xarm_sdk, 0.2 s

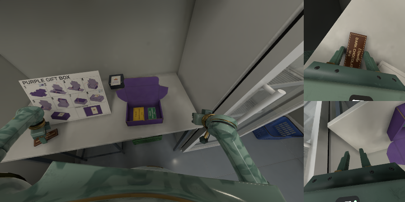R 409 -217 1011, 67 1 -75, 0 100 1, 30. L 257 676 875, -25 29 -93, 76 65 0, 60. Base. Head 5 52. Camera 106 7 1493, 62 6 -78, 9 -100 0
right.set_servo_cartesian([409.4, -216.8, 1010.6, 179.0, 41.8, 179.4])
right.set_gripper_position(234)
left.set_servo_cartesian([256.6, 676.0, 875.4, -179.8, -22.2, 130.2])
left.set_gripper_position(461)
base.move(0.0, 0.0, 0.0)
head.move(5.1, 51.6)

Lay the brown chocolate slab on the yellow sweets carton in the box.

right.set_servo_cartesian([409.3, -216.9, 1010.6, 179.0, 41.8, 179.3])
left.set_servo_cartesian([256.8, 676.0, 876.8, -179.8, -22.1, 130.2])
left.set_gripper_position(438)
base.move(0.1, 0.1, 0.0)
head.move(5.2, 51.6)
